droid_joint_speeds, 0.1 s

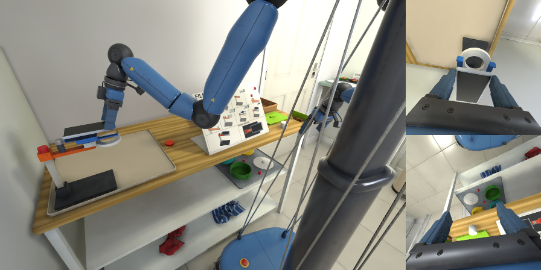R joints -6 -49 137 -2 -68 6, 228 -207 101, 36 1 -93, -1 100 0, 94. L joints 60 18 111 -17 -110 35, 272 663 256, -9 39 -92, -97 -23 -1, 71. Torso joints 840. Base. Camera -391 513 538, 83 -24 -50, -29 -96 -1

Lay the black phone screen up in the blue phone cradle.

[0.02, 0.00, 0.00, 0.01, 0.00, -0.03, 0.00, -0.02, -0.07, 0.05, -0.03, 0.09, 0.03, 0.35, 0.000, 0.000, 0.000, 0.00]
